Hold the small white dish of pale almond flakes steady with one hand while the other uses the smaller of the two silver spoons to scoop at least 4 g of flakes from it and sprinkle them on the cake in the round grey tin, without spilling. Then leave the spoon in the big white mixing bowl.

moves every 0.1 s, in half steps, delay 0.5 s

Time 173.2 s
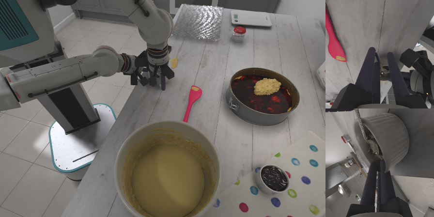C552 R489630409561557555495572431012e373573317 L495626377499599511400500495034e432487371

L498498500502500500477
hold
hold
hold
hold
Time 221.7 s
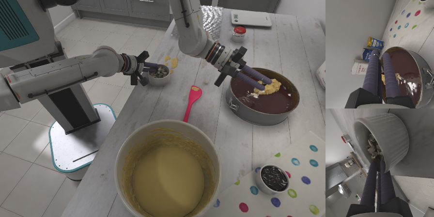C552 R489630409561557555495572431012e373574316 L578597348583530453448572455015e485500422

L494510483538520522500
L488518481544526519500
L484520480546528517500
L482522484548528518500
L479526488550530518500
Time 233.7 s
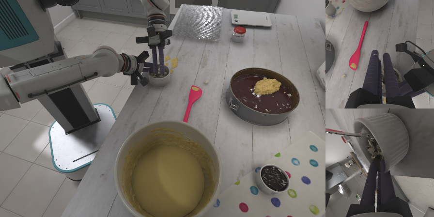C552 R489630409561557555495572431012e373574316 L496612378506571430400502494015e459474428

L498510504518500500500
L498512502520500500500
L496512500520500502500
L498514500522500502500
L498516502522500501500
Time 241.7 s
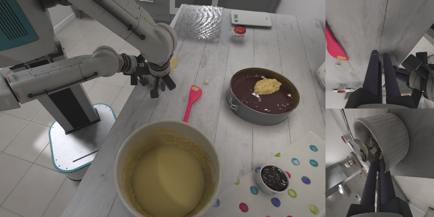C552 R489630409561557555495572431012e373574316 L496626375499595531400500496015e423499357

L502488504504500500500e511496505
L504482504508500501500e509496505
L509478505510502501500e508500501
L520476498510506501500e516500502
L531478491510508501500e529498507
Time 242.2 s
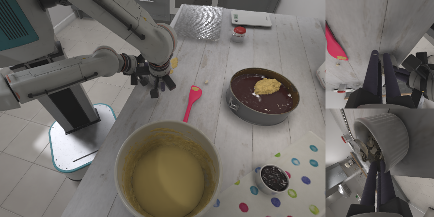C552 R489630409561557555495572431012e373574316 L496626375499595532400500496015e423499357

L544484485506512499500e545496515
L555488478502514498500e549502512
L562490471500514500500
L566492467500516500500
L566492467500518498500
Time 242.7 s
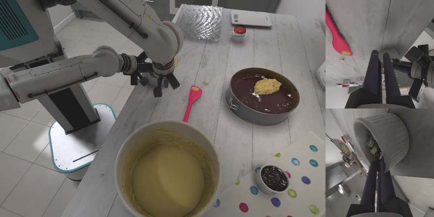C552 R489630409561557555495572431012e373574317 L500621375499592539400500499015e425498359

L568492470500518498500
L568492470500516498500
L568492470498516498500
L566494469498516498500e540532499
L566494471500518498500e540536499
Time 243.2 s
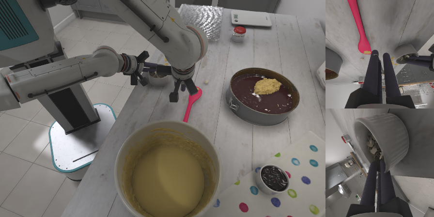C552 R489630409561557555495572431012e373573316 L517619368504591541401499512015e437499361

L568492470500518498500e544538503
L568492470498516500500e548540505
L568492471498516500500e547540507
L567492473500516498500
L568494471500518498500
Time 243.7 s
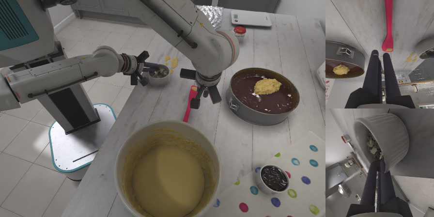C552 R489630409561557555495572431012e373573316 L536617359511591540404499528015e448505361

L566494471498518498500
L563492475494516495500
L557490476491514493500
L545490479483512486500
L532488484476508481500
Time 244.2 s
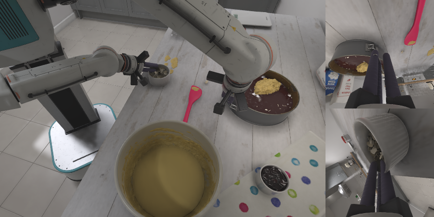C552 R489630409561557555495572431012e373573316 L555616351517591538409499542015e461515363

L515484488472504477500
L505484493470502476500
L500484496469502474500
L500486498467500474500
L500484498467500474500
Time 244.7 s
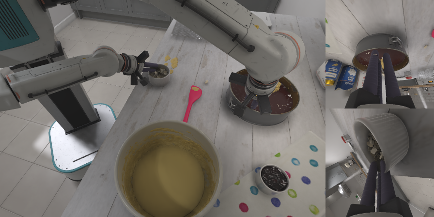C552 R489630409561557555495572431012e373573316 L571615344527592527416509553015e470522367

L500484500467500476500
L498486502467500476500
L498486502467500474500
L498486500469500474500
L498488502468500476500
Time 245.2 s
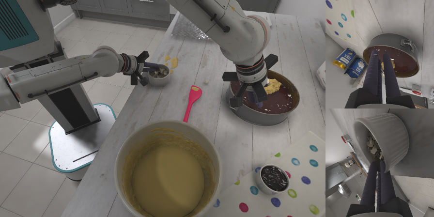C552 R489630409561557555495572431012e373573316 L574611342548587500423543547015e463506370

L496488502468500476500
L496488504469500474500
L496488504469502474500
L496490504467502474500
L496488504463500474500
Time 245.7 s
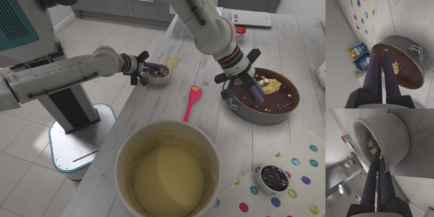C552 R489630409561557555495572431012e373573316 L574608342567570475436571529015e464495383

L495486506461498475500
L499480510459494485500
L503476512458490499500
L510470515460488516500
L516464518462486530500
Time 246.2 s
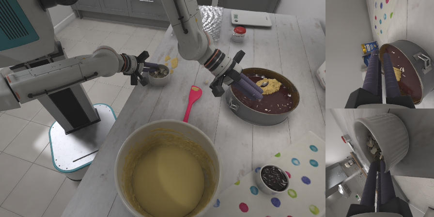C552 R489630409561557555495572431012e373573316 L573606343580543458455589505015e476495401

L520464520461486540500
L522466523463486544500
L524472523469488545500e504502585
L522478519477492542500
L515488510494498538500
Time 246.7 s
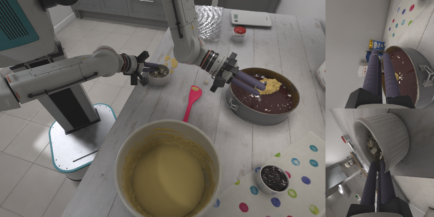C552 R489630409561557555495572431012e373573316 L575600346585526453456584467015e484500413

L508498499510506533500
L499506488527516527500
L492514483538522520500
L484518480544526517500
L482520482548530518500
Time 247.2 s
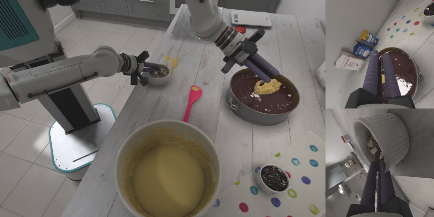C552 R489630409561557555495572431012e373574316 L581593351576545453435548441015e485498436

L481524486552530518500
L479526488552530518500
L475528491552532518500
L472528497554532520500
L472528503556532520500
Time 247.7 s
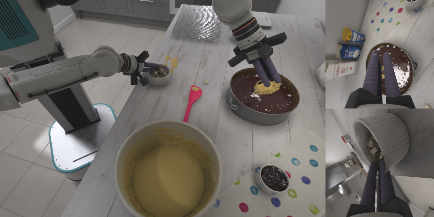C552 R489630409561557555495572431012e373573316 L580597347555573460416546470015e478491417

L471528507554532518500
L471526509552532518500
L474522513546526517500
L477516511539522514500
L483510510527516509500
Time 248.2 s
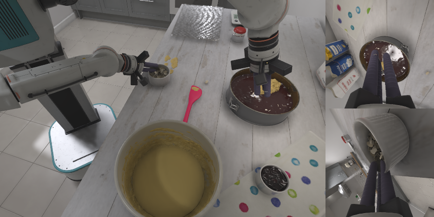C552 R489630409561557555495572431012e373573316 L575605344531594490407533517015e475499392

L489504507515510506500
L493500505508504503500
L496498504
hold
hold
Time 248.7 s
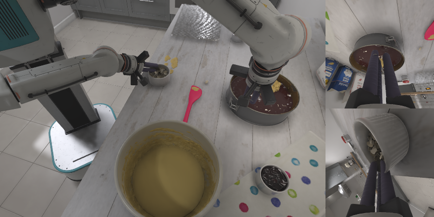C552 R489630409561557555495572431012e373573316 L569612347519595525413504549015e476515378

hold
hold
hold
hold
hold
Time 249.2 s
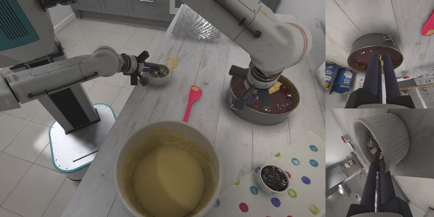C552 R489630409561557555495572431012e373573316 L568612347518594530414500552015e477518376

hold
hold
hold
hold
hold
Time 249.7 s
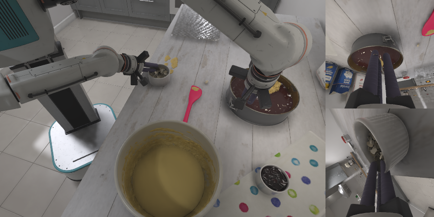C552 R489630409561557555495572431012e373573316 L568612347518594530414500552015e477518376

hold
hold
hold
hold
hold
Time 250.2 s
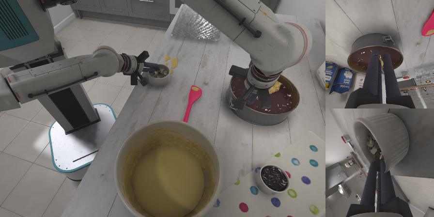C552 R489630409561557555495572431012e373573316 L568612347518594530414500552015e477518376

hold
hold
hold
hold
hold
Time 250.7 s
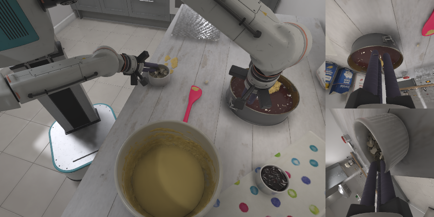C552 R489630409561557555495572431012e373573316 L568612347518594530414500552015e477518377

hold
hold
hold
hold
hold
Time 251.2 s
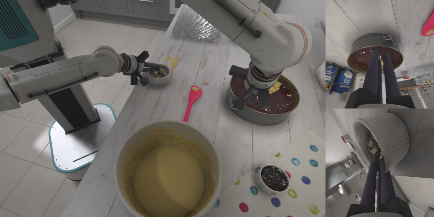C552 R489630409561557555495572431012e373573316 L568612347518594530414500552015e477518377

hold
hold
hold
hold
hold
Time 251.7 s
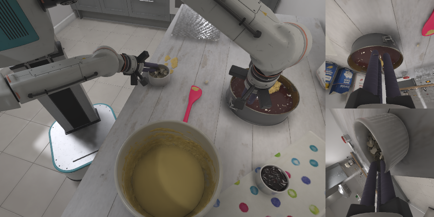C552 R489630409561557555495572431012e373573316 L568612347518594530414500552015e477518377

hold
hold
hold
hold
hold
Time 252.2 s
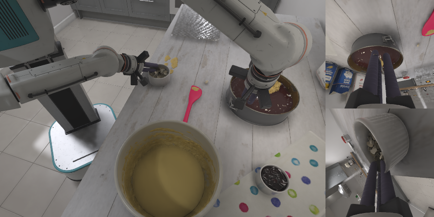C552 R489630409561557555495572431012e373573316 L568612347518594530414500552015e477518376

hold
hold
hold
hold
hold
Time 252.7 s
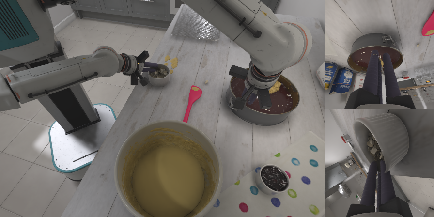C552 R489630409561557555495572431012e373573316 L568612347518594530414500552015e477518376

hold
hold
hold
hold
hold
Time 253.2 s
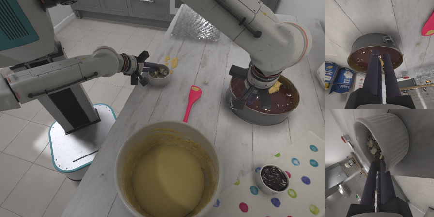C552 R489630409561557555495572431012e373573316 L568612347518594530414500552015e477518376

hold
hold
hold
hold
hold
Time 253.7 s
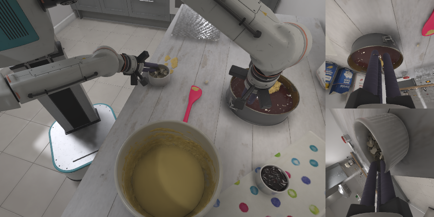C552 R489630409561557555495572431012e373573316 L568612347518594530414500552015e477518377

hold
hold
L479494506492496501500
L459490509486492502500
L442482514479488504500e477436524
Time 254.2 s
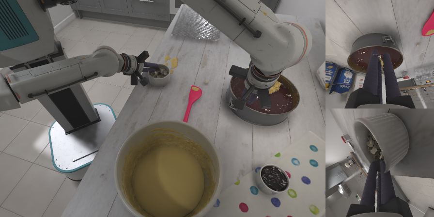C552 R489630409561557555495572431012e373573316 L568612347518594530414500552015e477518377

L431482518477486505500
L427482520475484507500
L423480523473482507500
L416480527471482509500e471428563
L412478532467482508500e461432556
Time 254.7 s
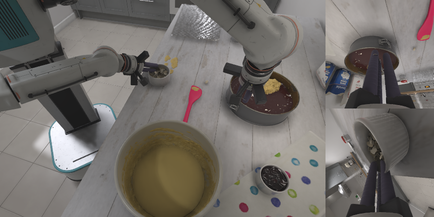C552 R489630409561557555495572431012e373573316 L562611348516596523412503548015e475512379

L407478536467480510500e451436555
L405476541465478510500e451442561
L404478543465478510500e452446569
L406480546465480510500e457454576
L410484548467480510500e463464578
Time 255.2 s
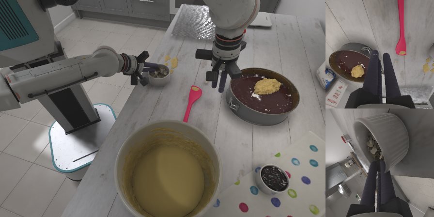C552 R489630409561557555495572431012e373573316 L542607355508600499406508532015e465489393

L419496543471484509500e474476569
L430508534477486505500e489488561
L441518527481488504500e498494538
L447522524483492504500e503500510
L457520521481494504500e512504503
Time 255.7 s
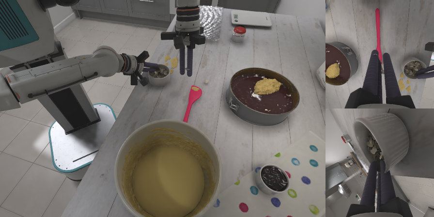C552 R489630409561557555495572431012e373574316 L516602367504594467401507509015e450472412

L467514520475496503500e523510509
L478510518472498501500e536516518
L490508515468498498500e549522530
L497506510474500497500e546524523
L498508504486500498500e535518508
